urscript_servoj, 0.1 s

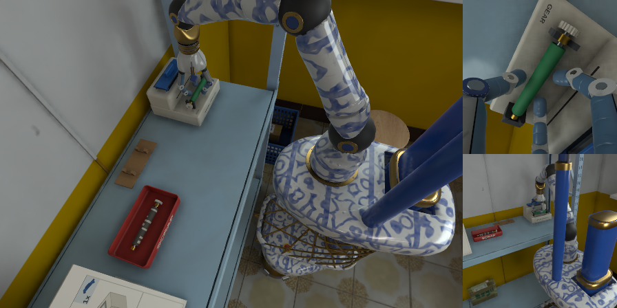R joints 7 28 -11 88 8 66 -15, 540 -112 83, 0 4 -100, 100 -7 0, 37, tips 0 -27 147, 23 13 146, -22 13 146. Torso joints 546. Base. Camera 235 469 715, 16 -49 -85, -96 -28 -2
servoj([0.1162, 0.4830, -0.1844, 1.5337, 0.1370, 1.1462, -0.2676])
rq_move(188)
set_thumb([0.000, -0.027, 0.147])
set_index([0.023, 0.013, 0.146])
set_middle([-0.022, 0.013, 0.146])
set_torso([0.546])
set_base([0.000, 0.000, 0.0000])

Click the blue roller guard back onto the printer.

servoj([0.1151, 0.4624, -0.1865, 1.4679, 0.1296, 1.2309, -0.2565])
rq_move(187)
set_middle([-0.023, 0.014, 0.146])
